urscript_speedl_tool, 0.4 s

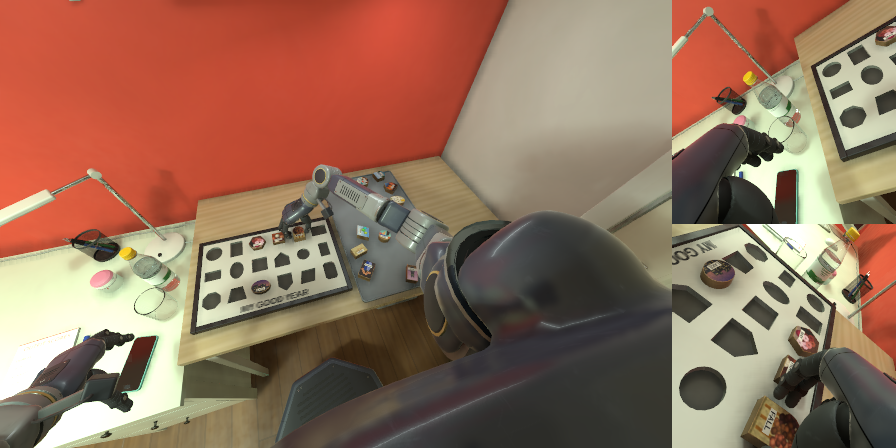R -133 632 457, -2 100 -1, -96 -3 -28, 44, tips 15 15 124, 24 74 125, 7 74 125, -10 43 56, -22 42 51. L -385 487 42, 0 100 0, 51 0 -86, 96, tips 15 12 123, 21 -106 124, 4 -106 125, -13 -107 122, -28 -104 102. Base. Head -31 52. Camera 673, 0 79 62, 100 0 0

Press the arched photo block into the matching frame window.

speedl(in_tool([-0.007, -0.062, -0.031, 0.34, -0.03, 0.00]), a=5) # right
rq_move(131) # right
set_thumb([0.000, 0.003, 0.000]) # right
set_index([0.000, 0.006, 0.000]) # right
set_middle([0.000, 0.008, 0.000]) # right
set_ring([0.002, -0.008, 0.018]) # right
set_little([0.001, -0.005, 0.013]) # right
speedl(in_tool([0.000, 0.000, 0.000, 0.00, 0.00, 0.00]), a=5) # left
rq_move(0) # left
set_thumb([0.000, 0.000, 0.000]) # left
set_index([0.000, 0.000, 0.000]) # left
set_middle([0.000, 0.000, 0.000]) # left
set_ring([0.000, 0.000, 0.000]) # left
set_little([0.000, 0.000, 0.000]) # left
set_base([0.000, 0.000, 0.000])
set_head([0.00, 0.00])
